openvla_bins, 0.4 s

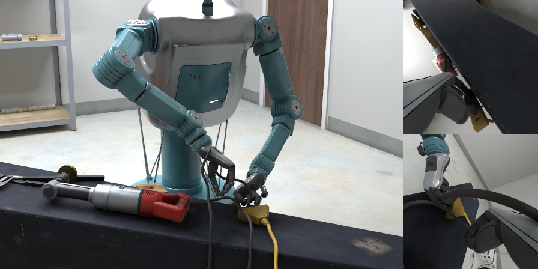R 55 169 1677, -5 99 -14, 99 4 -14, 0, tips 15 40 124, 21 51 125, 4 49 125. L 161 234 1768, 29 53 -80, 95 -10 28, 3, tips 9 -42 119, 15 -76 125, 7 -45 63. Camera 1101, 0 -96 -27

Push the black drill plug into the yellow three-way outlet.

128 128 128 123 116 141 0 129 129 128 128 128 128 128 128 128 128 128 128 128 128 128 0 127 128 128 128 128 127 128 128 128
